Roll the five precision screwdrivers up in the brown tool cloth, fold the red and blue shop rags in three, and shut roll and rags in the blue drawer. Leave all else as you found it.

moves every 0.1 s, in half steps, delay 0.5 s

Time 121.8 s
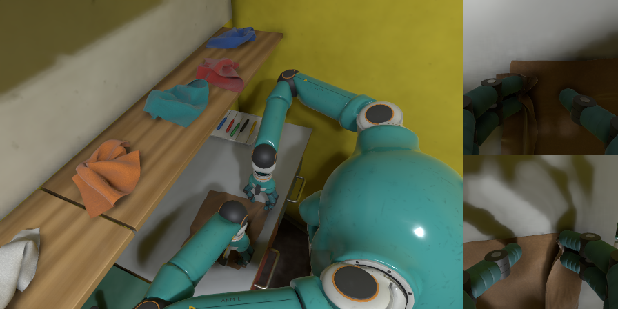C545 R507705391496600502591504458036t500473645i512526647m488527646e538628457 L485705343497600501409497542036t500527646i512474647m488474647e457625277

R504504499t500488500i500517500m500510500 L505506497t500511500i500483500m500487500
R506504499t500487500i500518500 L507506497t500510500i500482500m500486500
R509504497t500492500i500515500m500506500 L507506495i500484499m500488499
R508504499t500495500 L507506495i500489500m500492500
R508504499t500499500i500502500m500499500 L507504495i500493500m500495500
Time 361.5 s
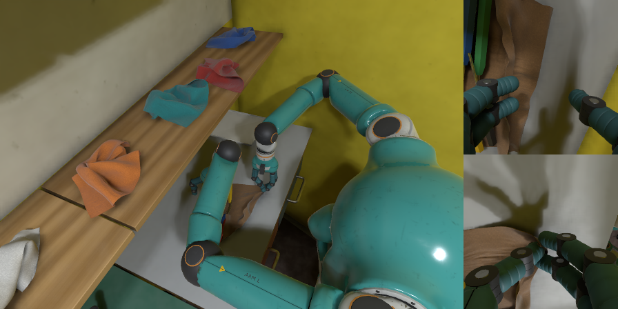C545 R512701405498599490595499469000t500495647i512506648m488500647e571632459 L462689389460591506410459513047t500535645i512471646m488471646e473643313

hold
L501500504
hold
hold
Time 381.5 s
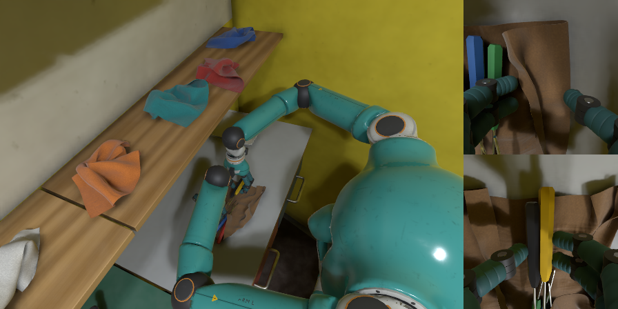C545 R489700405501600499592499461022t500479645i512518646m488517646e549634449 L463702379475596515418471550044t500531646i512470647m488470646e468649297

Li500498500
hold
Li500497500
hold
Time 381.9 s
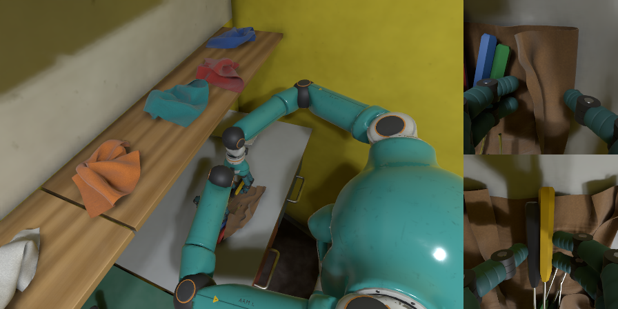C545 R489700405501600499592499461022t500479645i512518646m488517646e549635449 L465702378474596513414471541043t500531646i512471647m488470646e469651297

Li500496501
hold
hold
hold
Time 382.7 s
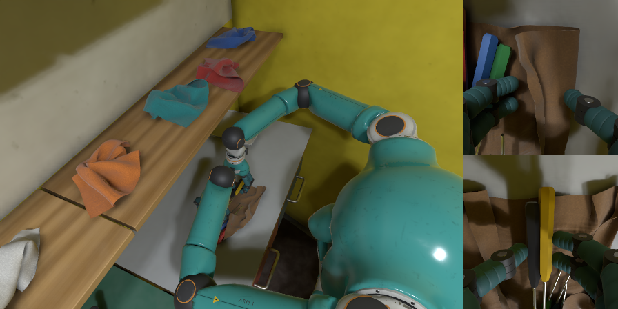C545 R489700405501600499592499461022t500479645i512518646m488517646e549635449 L465702377474596512413471540044t500531646i512471646m488470646e469651297

hold
R500500500 Li500498500
hold
Li500499500
hold
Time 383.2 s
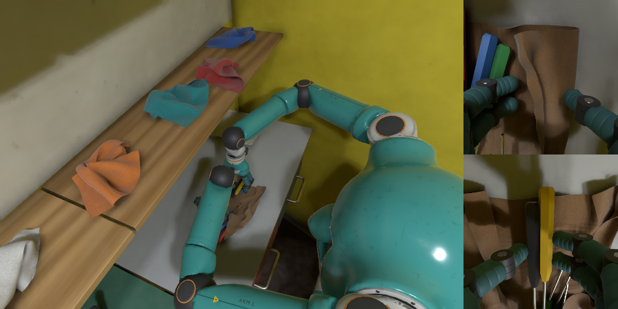C545 R489700405501600499592499461022t500479645i512518646m488517646e549635449 L465702377474596512413471540044t500531646i512470647m488470646e469651297

hold
hold
hold
hold
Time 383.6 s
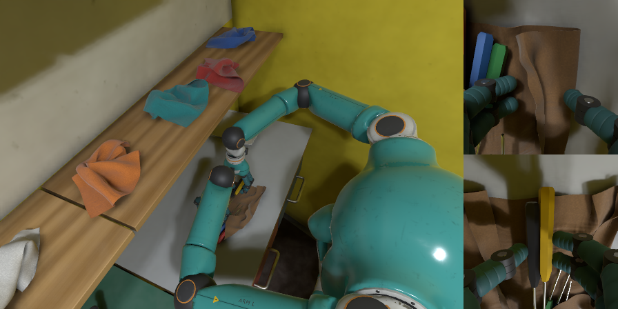C545 R489700405501600499592499461022t500479645i512518646m488517646e549635449 L465702377474596512413471540044t500531646i512469647m488470646e469651297

Li500500501
L500500500
hold
Li500500499
Li500500499
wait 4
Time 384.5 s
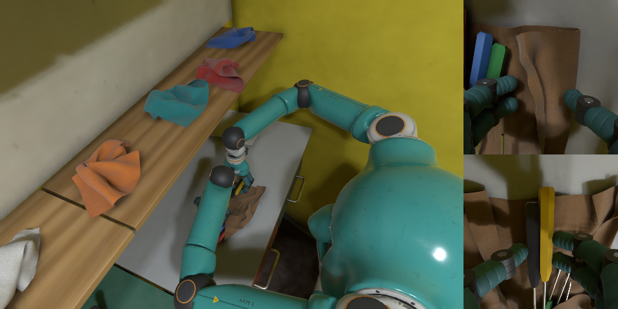C545 R489700405501600499592499461022t500479645i512518646m488517646e549635449 L465702377474596512413471540044t500531646i512470647m488470646e469651297

hold
hold
hold
hold
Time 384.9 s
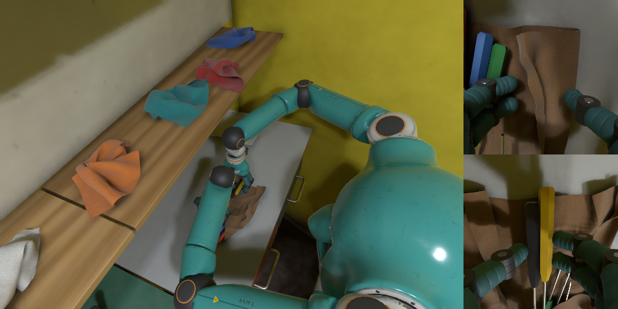C545 R489700405501600499592499461022t500479645i512518646m488517646e549635449 L465702377474596512413471540044t500531646i512470646m488470646e469651297

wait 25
L498500498500504500500
L494500497500506500500
L493500495500510500500
L493500493500512500500
L492500489500510500500
L490500484500506500500
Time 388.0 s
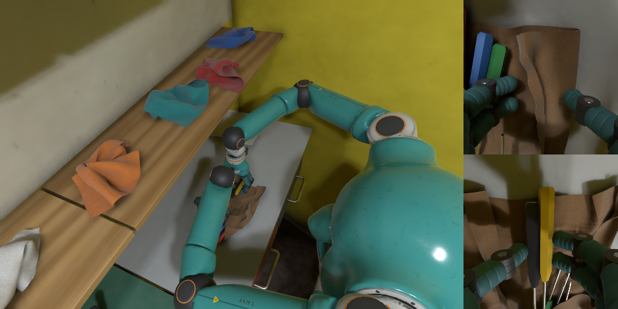C545 R489700405501600499592499461022t500479645i512518646m488517646e549635449 L465702377474596512413471540044t500531646i512470646m488470646e469651297

L492500485500500500500
L494502487500494500500
L499502492500490500500
L503500492500488500500
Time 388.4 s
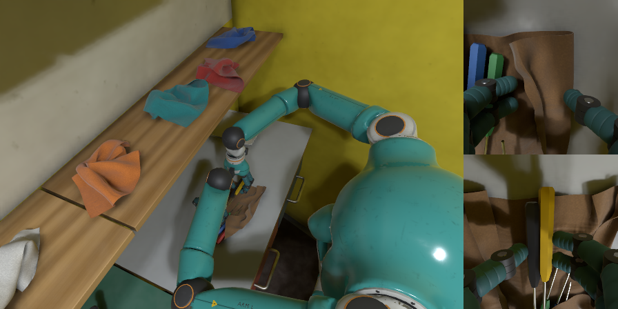C545 R489700405501600499592499461022t500479645i512518646m488517646e549635449 L463702376474596514416471546044t500531646i512470646m488470646e468651295

L505500495500488500500
L505502495500488500500
L505502495500486500500
L505500495500486500500
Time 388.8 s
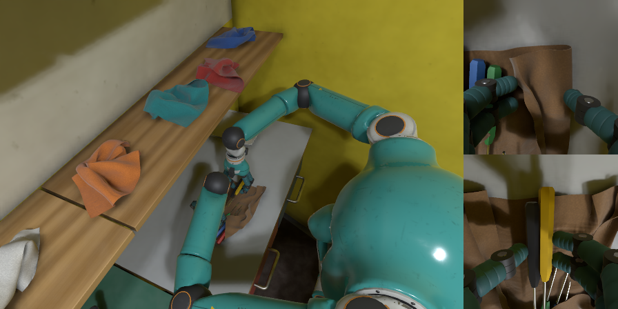C545 R489700405501600499592499461022t500479645i512518646m488517646e549635449 L462702373474596514416471545044t500531646i512470646m488470646e467651291

L505500495500490500500i500499501
L505500497500494500500
hold
hold
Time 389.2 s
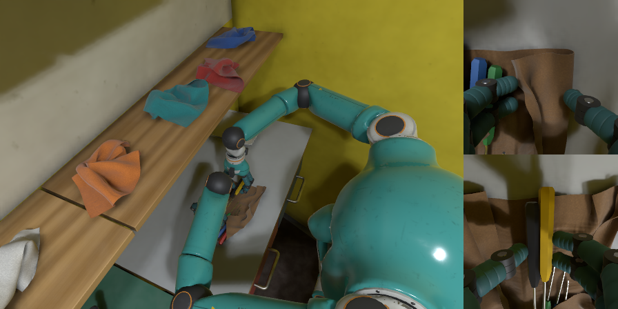C545 R489700405501600499592499461022t500479645i512518646m488517646e549635449 L463702372473596512412471537044t500531646i512471646m488470646e467651291

Li500498500
hold
hold
Li500498500
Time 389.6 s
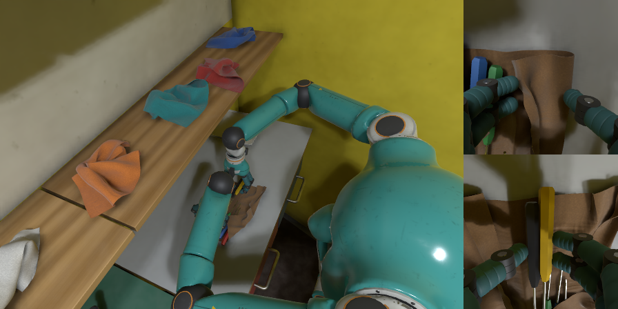C545 R489700405501600499592499461022t500479645i512518646m488517646e549635449 L464702371472596510410471531043t500531646i512471647m488470646e468652292

hold
Li500498500
hold
hold
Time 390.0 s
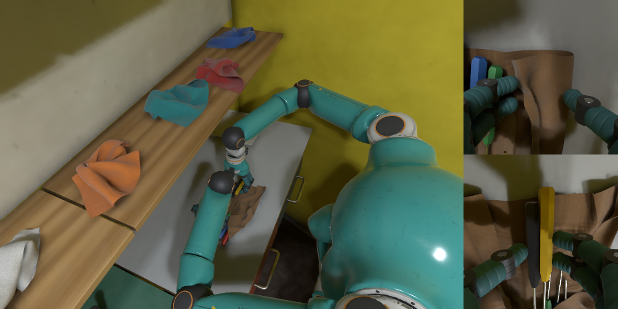C545 R489700405501600499592499461022t500479645i512518646m488517646e549635449 L464702371472596510410471531044t500531646i512471647m488470646e468652292

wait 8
Li500498501
hold
hold
hold
hold
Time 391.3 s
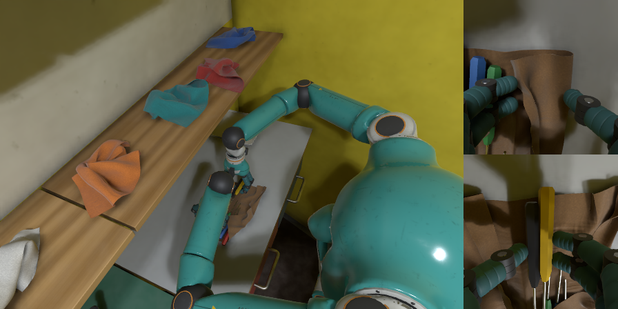C545 R489700405501600499592499461022t500479645i512518646m488517646e549635449 L464702371472596510410471531044t500531646i512470646m488470646e468652292

Li500499500
hold
hold
hold
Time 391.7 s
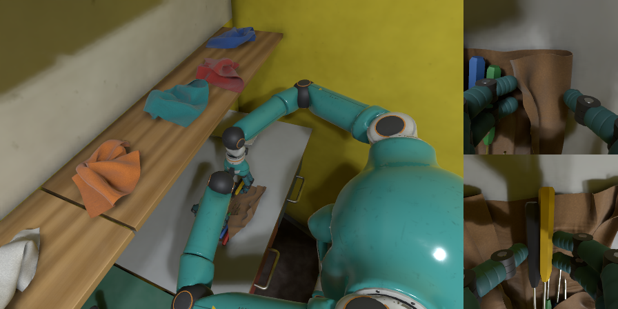C545 R489700405501600499592499461022t500479645i512518646m488517646e549635449 L464702371472596510410471531044t500531646i512470647m488470646e468652292

hold
hold
Li500499499
hold
hold
Li500499500
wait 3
Li500500501
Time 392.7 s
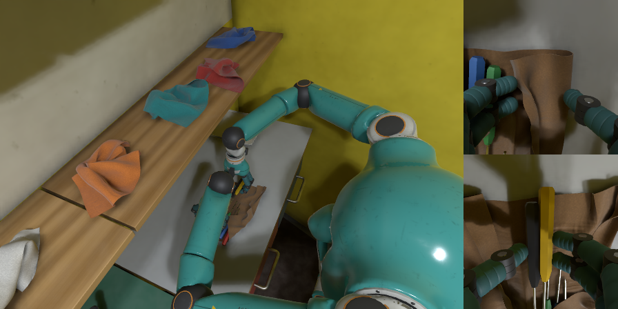C545 R489700405501600499592499461022t500479645i512518646m488517646e549635449 L464702371472596510410471531044t500531646i512470646m488470646e468652292

hold
hold
hold
hold
hold
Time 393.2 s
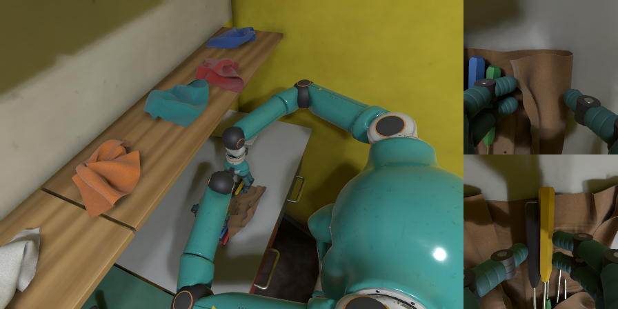C545 R489700405501600499592499461022t500479645i512518646m488517646e549635449 L464702371472596510410471531044t500531646i512470646m488470646e468652292

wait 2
L498494498i500499500
L497486495500502500500
L496480489500504500500
L497482483500504500500i500501500
L498488475498506498500i500501500
L499496469499506496500
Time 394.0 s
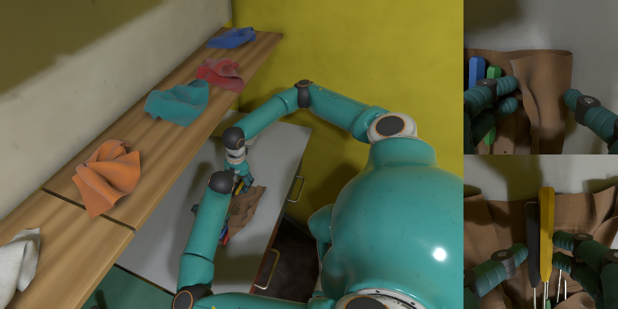C545 R489700405501600499592499461022t500479645i512518646m488517646e549635449 L464702371472596510410471531044t500531646i512470647m488470646e468652292

L499498465499506496500
L499498465499506496500
L499498467499506496500
L501500468499506496500
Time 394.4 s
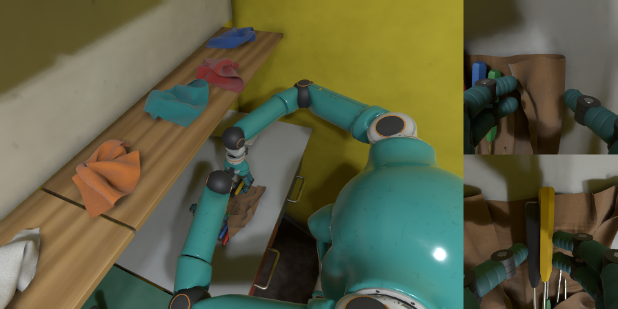C545 R489700405501600499592499461022t500479645i512518646m488517646e549635449 L463699369473596510410471533044t500531646i512470647m488470646e467650290

L503502466498504498500
L507504467
L509506469
L509508469
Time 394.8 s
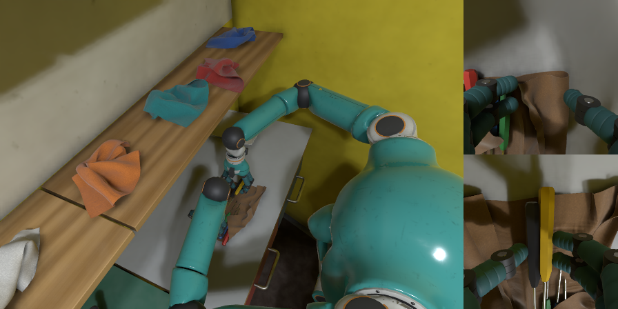C545 R489700405501600499592499461022t500479645i512518646m488517646e549635449 L463698362476596510411474538044t500531646i512470647m488470646e465650283

L508512475
L507516483
L505516493
L504514499
